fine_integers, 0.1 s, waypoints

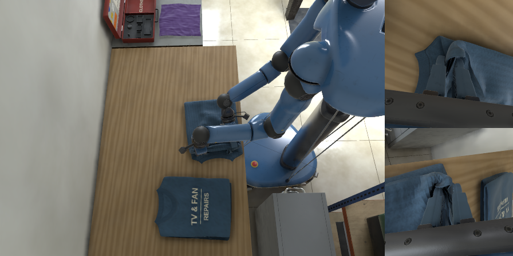R 232 288 51, -50 56 -66, -32 59 74, 16. L 381 393 48, 9 0 -100, 67 -74 6, 15. Base. Camera 149 833 1499, 19 -34 -92, -90 -43 -3
23212,28803,5099,7368,-24716,-10514,1647,38102,39331,4832,28988,11263,1333,1545,0,0,0

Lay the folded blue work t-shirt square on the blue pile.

23109,29152,5583,7313,-24691,-10558,2830,37975,39694,4897,29064,11140,1448,3008,37,-81,-2
